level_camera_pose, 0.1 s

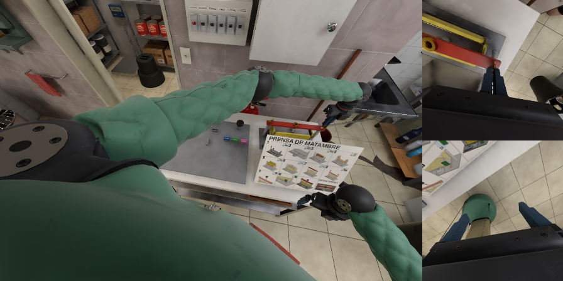R 427 694 94, 0 100 0, 88 0 -48, 110. L 627 659 525, -3 100 -2, 100 3 -2, 4. Base. Head 29 57. Camera 855, -1 84 54, 100 1 0
R607673273500600500588500452110 L657665381497600498600503498004 B500500500 E500500

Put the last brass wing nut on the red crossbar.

L657667381498600499600502499000
